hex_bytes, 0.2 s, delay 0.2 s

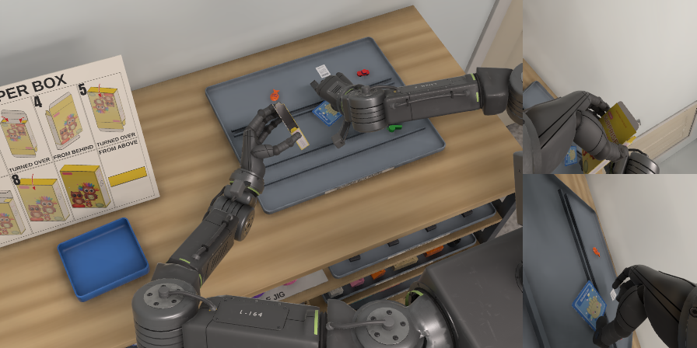R 191 1142 897, 19 89 40, -70 -16 70, 33, tips 13 8 93, 13 71 94, 5 37 63, -8 34 56, -18 33 50. L 80 1000 736, 83 -37 42, 46 4 -89, 55, tips 13 -6 104, 18 -74 106, 3 -74 105, -11 -74 102, -23 -71 92. Base. Camera 1182, 3 85 53, 100 -3 0

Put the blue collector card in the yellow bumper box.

8267EF8F78438507C09588008008008008008008008008008008008008008008008008008008008008007DF800800800800800800800800800800800800800800800800800800
